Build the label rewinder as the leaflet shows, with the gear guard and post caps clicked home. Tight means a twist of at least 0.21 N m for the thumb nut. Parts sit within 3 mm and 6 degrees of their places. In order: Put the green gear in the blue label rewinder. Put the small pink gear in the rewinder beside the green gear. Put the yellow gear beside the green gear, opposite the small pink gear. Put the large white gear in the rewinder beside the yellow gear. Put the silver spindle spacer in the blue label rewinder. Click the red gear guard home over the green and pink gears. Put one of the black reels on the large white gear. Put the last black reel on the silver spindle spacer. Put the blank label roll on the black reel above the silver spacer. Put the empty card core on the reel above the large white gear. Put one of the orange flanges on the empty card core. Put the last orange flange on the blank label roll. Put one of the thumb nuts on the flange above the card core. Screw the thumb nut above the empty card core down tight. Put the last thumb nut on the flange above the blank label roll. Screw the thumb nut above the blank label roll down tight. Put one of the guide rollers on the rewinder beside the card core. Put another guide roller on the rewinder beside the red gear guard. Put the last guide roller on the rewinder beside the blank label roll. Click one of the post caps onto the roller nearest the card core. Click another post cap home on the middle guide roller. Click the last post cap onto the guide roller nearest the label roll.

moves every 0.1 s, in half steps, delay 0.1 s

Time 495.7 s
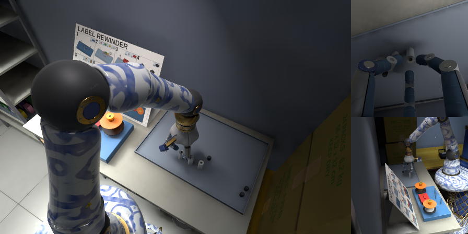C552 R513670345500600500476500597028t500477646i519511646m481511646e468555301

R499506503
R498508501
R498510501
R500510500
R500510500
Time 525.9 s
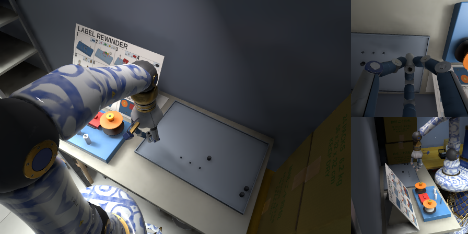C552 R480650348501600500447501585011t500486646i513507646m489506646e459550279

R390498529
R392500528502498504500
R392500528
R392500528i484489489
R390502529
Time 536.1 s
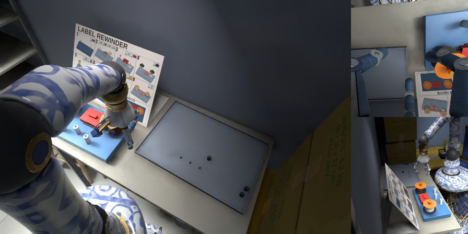C552 R469653347499600500456499590063t500452647i531518638m469517637e458550277

R584510472499508498500t500512489i491495496m509495497
R584510472499508498500t500512488i494497499m505497499
R585512474499508498500t500511492i495497500m505497500
R585512476501508497500t500509496
R585512474501508497500t500507499
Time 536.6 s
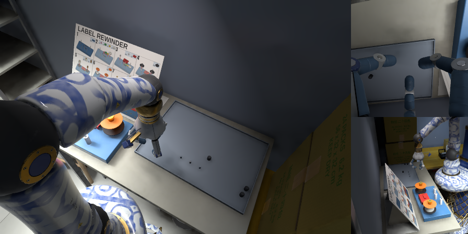C552 R491657340499600500463500593035t500470633i520512633m480512633e461550279

R585512474499508498500t500505500
R585514474499508498500t500504500
R585514474499508498500t500503500
R585514474499508498500
R585514476499508498500
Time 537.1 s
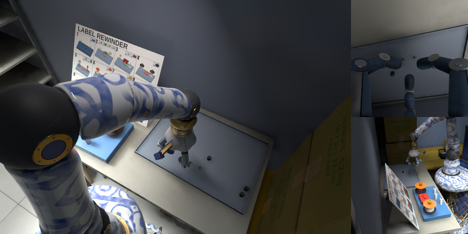C552 R514660333499600500470499595028t500478633i519511633m481511633e465552289

R583516475499506498500
R583516475499506498500
R585516474501508497500
R585518474501508497500
R584518472499506498500e546526541
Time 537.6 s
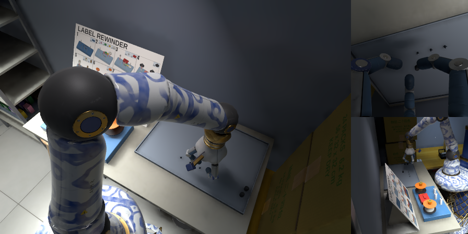C552 R536665326499600500476499597028t500478633i519511633m481511633e476557300

R583520475499506498500
R581522475499506498500
R580524474499506498500
R578526474501506497500
R572530479501506497500
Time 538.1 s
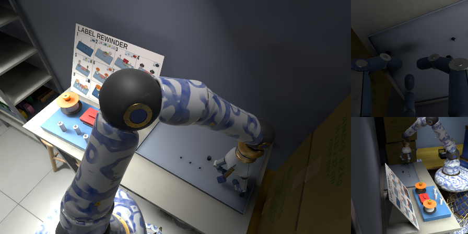C552 R558670320499600500482500598028t500478633i519511633m481511633e492566308

R560534482
R538536488
R519536494501502497500
R508528499
R502518499
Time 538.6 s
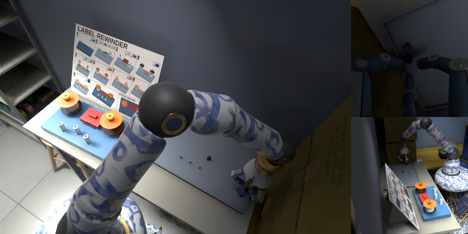C552 R569680316500600500484500599028t500478633i519511633m481511633e501573310

R500508500
hold
hold
hold
R501500502
R502504504
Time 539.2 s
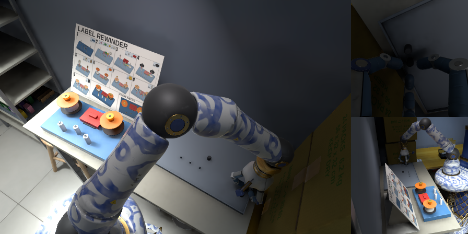C552 R569681316500600500485500599028t500478633i519511633m481511633e502573310

R502508504
R501510502
R500510500
R500510500
R500510500t500505500i495497500m505497500
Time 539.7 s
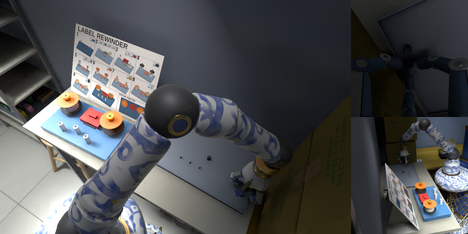C552 R569684317500600500485500599028t500478633i519511633m481511633e503575311

R500510500
R500508500
R500504500t500504500i495497500m505497500
Rt500504500i495497500m505497500
Rt500504500i495497500m505497500
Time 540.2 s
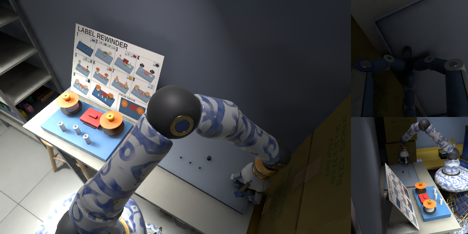C552 R570686317500600500485500599013t500485633i512507633m488507633e504575311

Rt500505499i495497499m505497499
Rt500502498i496497497m504498497
Rt500505496i492495493m508496493
Rt500507494i489493490m511494490
Rt500505496i492496494m507496494
hold
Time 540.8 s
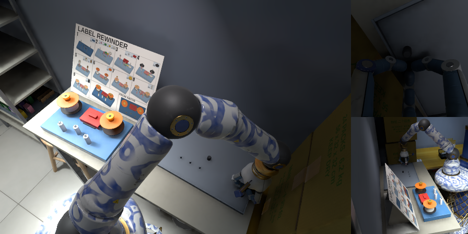C552 R570686317500600500485500599009t500486632i511506633m490506632e504575311

Ri492496494
R500494500
R498482501
R492460501
R478438505500498500500e461470495
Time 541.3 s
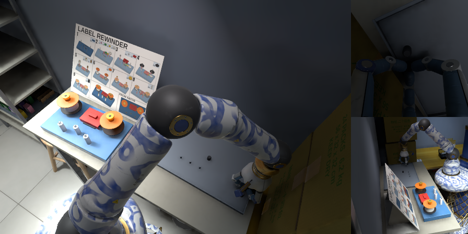C552 R569683317500600500485500599009t500486632i511506633m490506632e501573310

R456428510
R436430517498496501500
R418440523498494501500
R406454526501492502500
R400466526501492502500
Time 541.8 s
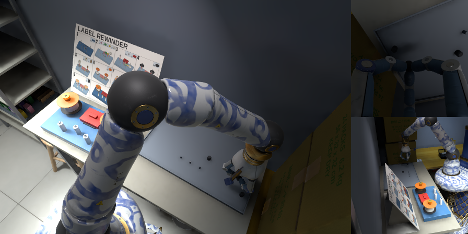C552 R554666321501600500481500598009t500486632i511506633m490506632e483561304

R397474528499492503500
R395480531499492503500
R395486529499490503500
R395490529499490503500
R393492530499490503500
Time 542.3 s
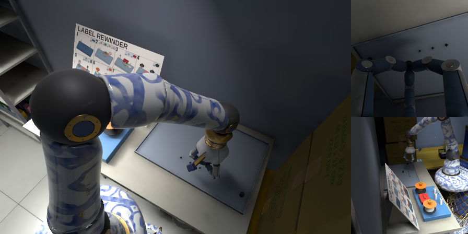C552 R527660328501600500473500596009t500486632i511506633m490506632e467553291

R393496530499490503500
R393498530501490502500
R393500530501490502500i491496493m508495494
R395500529499490503500
R393500530499490503500t500506496i490495492m509494493
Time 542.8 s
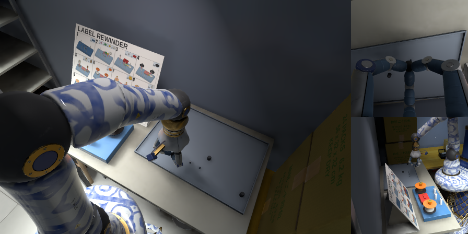C552 R499660335501600500464500593009t500486632i510506633m490506632e461550279

R393500530501490502500
R393498530501490502500
R391500530499490503500
R391500530501490502500
R393500530502490504500
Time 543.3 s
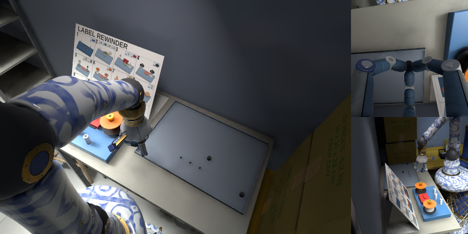C552 R471660343501600499456501590009t500486632i510506633m490506632e458550278

R393500530502490504500
R393500530499490503500
R393500530501490502500
R393502530501492502500
R403504527501492502500
